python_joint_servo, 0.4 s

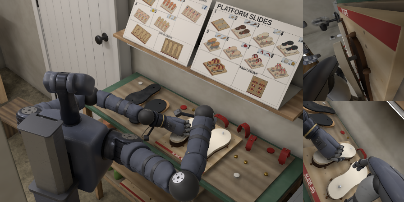R joints 66 126 -49 128 114 -60 1, 316 -441 952, 0 0 -100, 99 14 0, 92, tips 15 -7 125, 23 100 125, 6 101 125, -10 40 66, -21 39 59. L joints 81 -14 -93 87 23 -38 -9, 448 -350 855, 81 -41 -42, 45 89 0, 47, tips 15 -4 125, 15 -86 126, 7 -45 62, -10 -43 56, -22 -42 51. Torso joints 511. Base. Camera -837 -717 1991, 74 32 -59, 39 -92 -1
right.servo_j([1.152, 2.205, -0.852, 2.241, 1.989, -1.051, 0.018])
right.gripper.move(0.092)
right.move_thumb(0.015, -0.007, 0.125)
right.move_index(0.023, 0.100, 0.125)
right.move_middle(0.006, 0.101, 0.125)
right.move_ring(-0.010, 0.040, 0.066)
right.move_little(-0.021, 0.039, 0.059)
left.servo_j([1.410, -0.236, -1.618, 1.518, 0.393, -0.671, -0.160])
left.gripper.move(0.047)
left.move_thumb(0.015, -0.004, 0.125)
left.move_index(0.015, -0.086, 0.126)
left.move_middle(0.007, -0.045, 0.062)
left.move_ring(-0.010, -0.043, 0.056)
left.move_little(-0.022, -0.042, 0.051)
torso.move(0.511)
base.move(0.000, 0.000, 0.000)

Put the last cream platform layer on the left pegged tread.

right.move_thumb(0.015, -0.006, 0.125)
right.move_middle(0.006, 0.100, 0.125)
right.move_little(-0.022, 0.040, 0.059)
left.servo_j([1.378, -0.237, -1.630, 1.507, 0.359, -0.661, -0.156])
left.gripper.move(0.032)
left.move_thumb(0.016, -0.014, 0.125)
left.move_index(0.016, -0.075, 0.125)
left.move_ring(-0.010, -0.042, 0.056)
left.move_little(-0.021, -0.042, 0.051)
